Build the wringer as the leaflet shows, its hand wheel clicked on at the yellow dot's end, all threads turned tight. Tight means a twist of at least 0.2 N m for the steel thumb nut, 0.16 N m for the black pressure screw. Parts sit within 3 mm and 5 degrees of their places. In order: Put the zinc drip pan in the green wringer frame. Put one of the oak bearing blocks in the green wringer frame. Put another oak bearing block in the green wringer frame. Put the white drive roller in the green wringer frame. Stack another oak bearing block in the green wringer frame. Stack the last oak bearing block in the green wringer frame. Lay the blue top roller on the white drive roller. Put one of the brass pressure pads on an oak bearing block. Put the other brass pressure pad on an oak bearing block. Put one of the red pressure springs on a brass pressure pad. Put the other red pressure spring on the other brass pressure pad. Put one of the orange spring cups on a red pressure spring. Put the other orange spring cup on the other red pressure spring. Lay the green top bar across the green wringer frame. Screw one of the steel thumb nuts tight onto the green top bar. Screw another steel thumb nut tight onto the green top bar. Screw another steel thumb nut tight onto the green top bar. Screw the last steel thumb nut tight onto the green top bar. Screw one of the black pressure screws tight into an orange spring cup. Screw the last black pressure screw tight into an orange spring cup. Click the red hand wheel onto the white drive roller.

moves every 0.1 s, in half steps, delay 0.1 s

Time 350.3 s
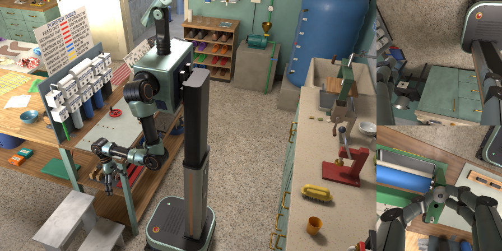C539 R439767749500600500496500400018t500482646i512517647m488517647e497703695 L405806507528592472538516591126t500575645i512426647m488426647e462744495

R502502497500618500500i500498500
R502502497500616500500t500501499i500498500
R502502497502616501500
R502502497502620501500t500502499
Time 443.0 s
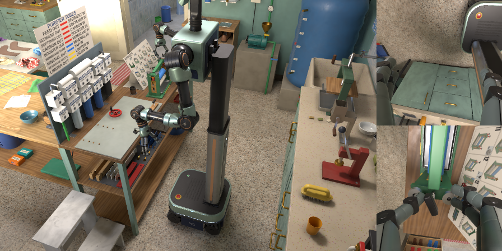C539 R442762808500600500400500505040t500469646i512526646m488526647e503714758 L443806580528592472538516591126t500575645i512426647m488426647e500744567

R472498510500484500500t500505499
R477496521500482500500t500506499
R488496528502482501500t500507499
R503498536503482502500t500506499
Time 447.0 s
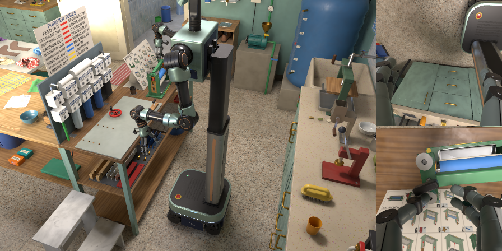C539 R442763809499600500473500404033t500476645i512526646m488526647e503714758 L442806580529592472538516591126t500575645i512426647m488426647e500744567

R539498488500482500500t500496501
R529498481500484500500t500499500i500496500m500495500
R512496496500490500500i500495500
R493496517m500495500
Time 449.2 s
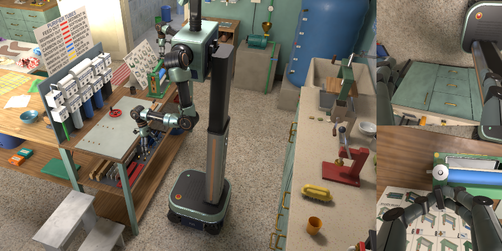C539 R446763812499600500487500401007t500488643i512510645m488514646e507713760 L443806580528592472538516591126t500575645i512426647m488426647e500744567

R503496499501590498500
R503496499500606500500
R503496499502606501500
R503496499502598501500
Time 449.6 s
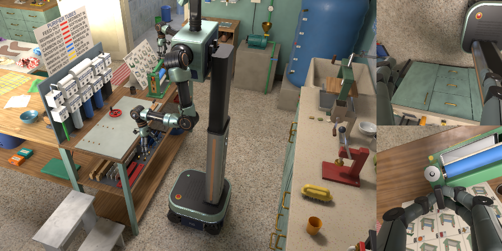C539 R446763812500600500440500420007t500488643i512511645m488514646e506713760 L443806580529592472538516591126t500575645i512426647m488426647e500744567

R503496499500586500500
R503496499500570500500
R503496499500554500500
R503496499500546500500
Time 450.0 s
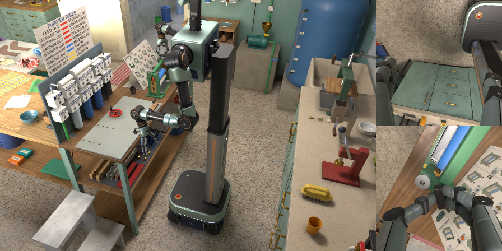C539 R446763811500600500404500471007t500488643i512511645m488514646e507713760 L443806580528592472538516591126t500575645i512426647m488426647e500744567

R503496499500542500500
R503496499500542500500
R503496499502542501500
R503496499502544501500
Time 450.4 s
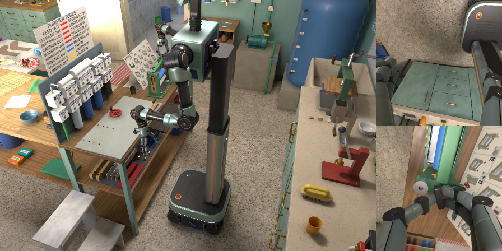C539 R446763811500600500400500503007t500488643i512510645m488514646e507713760 L443806580528592472538516591126t500575645i512426647m488426647e500744567

R503496499500544500500
R503496499500544500500
R503496499500542500500
R503496499500544500500
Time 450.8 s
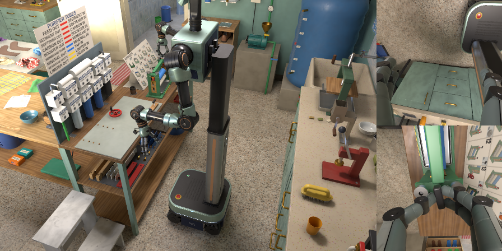C539 R446763811500600500406500534007t500488643i512510645m488514646e507713760 L443806580528592472538516591126t500575645i512426647m488426647e500744567

R504496498500544500500
R504496498500542500500
R503496499500540500500i500490495m500482492
R503496499500532500500
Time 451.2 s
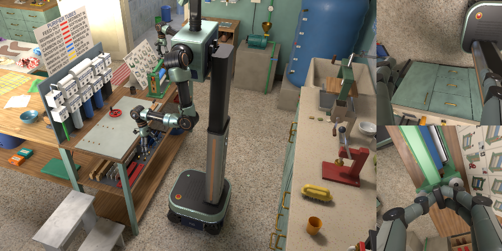C539 R446763811500600500420500561007t500488643i512509645m488515647e507713760 L443806580529592472538516591126t500575645i512426647m488426647e500744567

R502498497500492500500
hold
hold
hold
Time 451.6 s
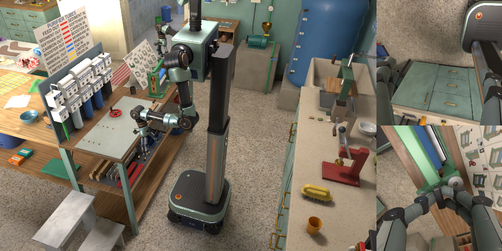C539 R446763811500600500422500563007t500488644i512510645m488514646e507713760 L443806580528592472538516591126t500575645i512426647m488426647e500744567

hold
Rt500511495i500493497m500488495
Rt500503499i500498499m500496499
Rt500499500i500501500m500501500
Rt500498500i500502500m500502500
Rt500497500i500503500m500503500
Rt500495500i500505500m500504500
Rt500494501i500507501m500504500
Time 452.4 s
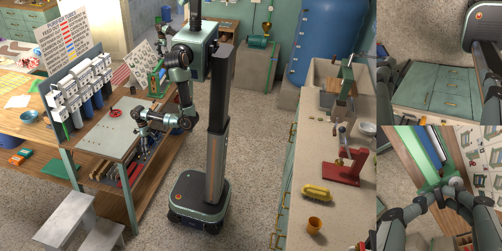C539 R446763811500600500423500563012t500485644i512512645m488517647e507713760 L443806580528592472538516591126t500575645i512426647m488426647e500744567

Rt500495501i500506501
Ri500505501
Rt500498501
R501492498
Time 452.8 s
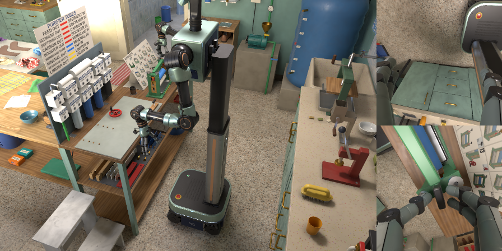C539 R446763811500600500423500563023t500480645i512519646m488520647e507713760 L443806580528592472538516591126t500575645i512426647m488426647e500744567

R501474498
R498458492t500498500i500502500m500501500
R482458469503494502500
R465472445504490501500m500501500
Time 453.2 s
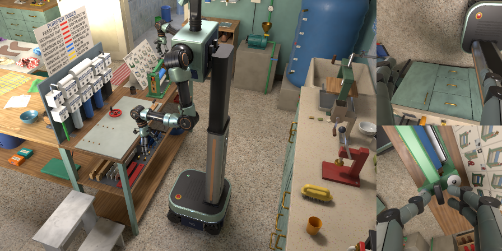C539 R446759811500600500423500563025t500478645i512521646m488521647e507712760 L443806580528592472538516591126t500575645i512426647m488426647e500744567

R460504437504488498500
R465526445501490496500
R479530462499492497500
R491520482
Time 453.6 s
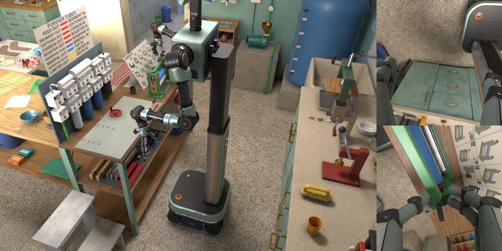C539 R438759800501600502418499557028t500477645i512522646m488522647e503717755 L443806580528592472538516591126t500575645i512426647m488426647e500744567

hold
hold
hold
R502498497
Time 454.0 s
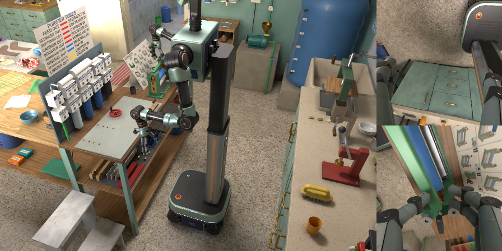C539 R437762798501600502417499556028t500477645i512522646m488522647e502718754 L443806580528592472538516591126t500575645i512426647m488426647e500744567

R501498498501500498500 B499501501
R501498498 B492504509
B479510521
B465516534
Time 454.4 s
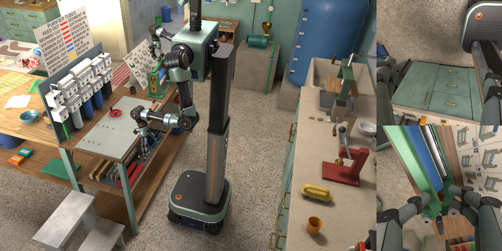C539 R436762797502600502416500555028t500477645i512522646m488522647e501718752 L444806578529592472537516591126t500575645i512426647m488426647e501744566

B454521544
B449523549
B447523551
B451522548
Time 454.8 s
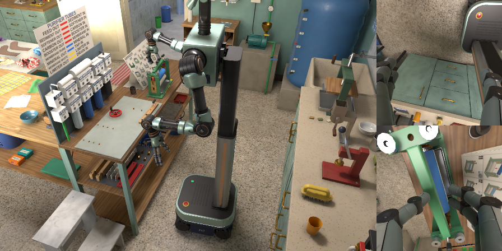C539 R432761770501600503410500544028t500477645i512522646m488522647e503719736 L467806555532592476526516595126t500575645i512426647m488426647e526743550

B459519542
B470514532
B484507517
hold
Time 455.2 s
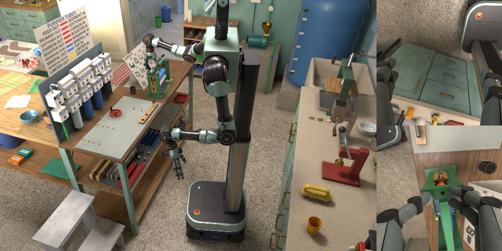C539 R431761744501600503406499533028t500477645i512522646m488522647e504718718 L492806535534592481513515598126t500575645i512426647m488426647e550744538

R496504507498500499500
R495504504
hold
hold
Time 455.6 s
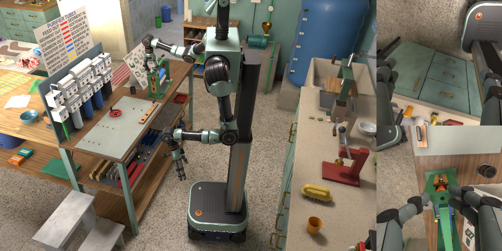C539 R429762744501600503405500532028t500477645i512522646m488522647e504718717 L493806535535592481513516598126t500575645i512426647m488426647e552744537

hold
hold
hold
hold
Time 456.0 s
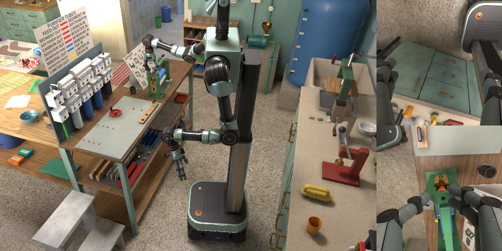C539 R430761743501600503405500532028t500477645i512522646m488522647e504718718 L494806534535592481513516598126t500575645i512426647m488426647e552743537

R503510485502500501500
R506520466504500501500
R511536445506500502500
R508550431506500502500
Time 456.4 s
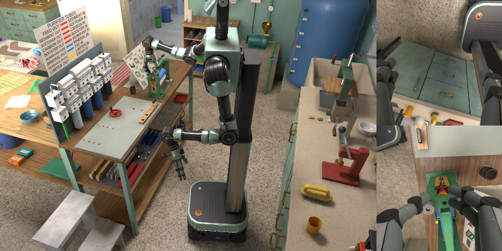C539 R430764740501600504405499532028t500477645i512522646m488522647e505721716 L493806535535592481513516598126t500575645i512426647m488426647e552744537

R506562427507500500500
R503570427509502501500
R506576430509502501500
R508574433507500500500
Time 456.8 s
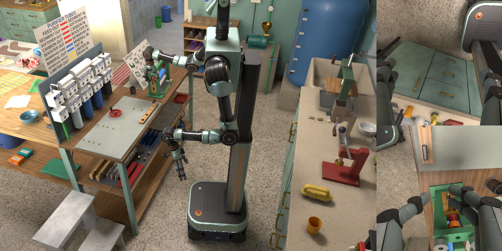C539 R431778725500600510405497532028t500477645i512522646m488522647e509730705 L493806534535592481513516598126t500575645i512426647m488426647e552744537

R510564442506500502500
R512558450
R511540466502500501500
R507524478
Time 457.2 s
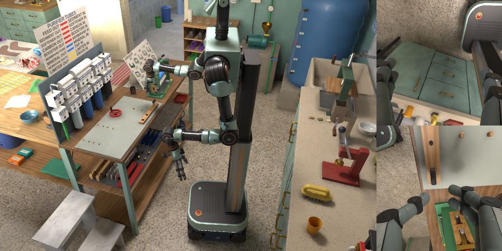C539 R433792713500599514406495533028t500477645i512522646m488522647e512737693 L493806534535592481513516598126t500575645i512426647m488426647e552744537

R504510491502500501500
hold
hold
hold
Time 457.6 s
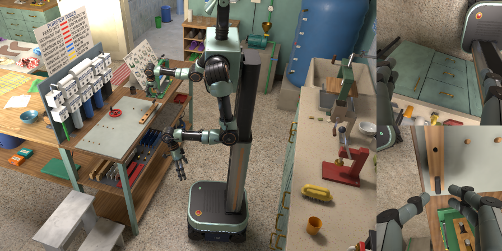C539 R433796710499599515406494533028t500477645i512522646m488522647e513738690 L493806534535592481513516598126t500575645i512426647m488426647e552744537

hold
hold
R502498501
R501498503
R501498503
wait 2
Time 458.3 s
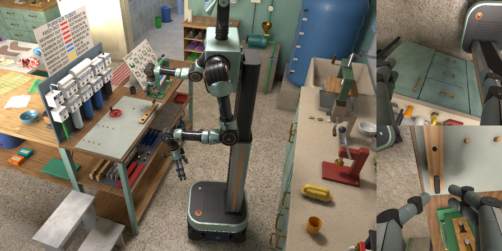C539 R433796710499599515406494533028t500477645i512522646m488522647e512738690 L493806534535592481513516598126t500575645i512426647m488426647e552744537

R504514501
R507532500
R507542500
R506540499
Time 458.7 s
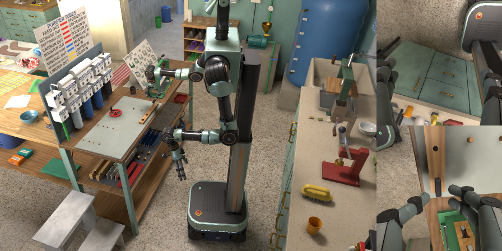C539 R434801710499599515406494533028t500477645i512522646m488522647e513739690 L493806534535592481513516598126t500575645i512426647m488426647e552744537

R503534499500500500500
R503524499
R501510498
hold
